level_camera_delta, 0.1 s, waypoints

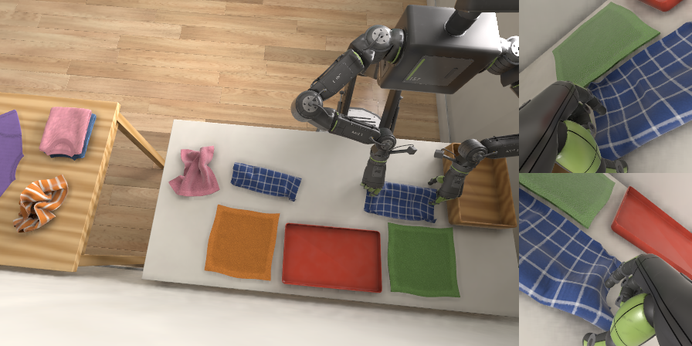R 447 1097 287, 9 100 -1, -13 0 -99, 44, tips 15 6 124, 15 87 125, 7 44 75, -10 41 65, -22 39 60. L 677 1095 252, -8 100 0, 15 1 99, 44, tips 15 -7 124, 15 -87 125, 6 -44 74, -10 -40 66, -21 -39 60. Base. Camera 1125, 0 96 29, 100 0 0

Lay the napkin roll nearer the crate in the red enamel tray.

R504510500500500500499t500500500i500500500m500499499r500500500l500500499 L498510500500500500501t500500500i500500500m500500500r500500500l501500499 B500501500
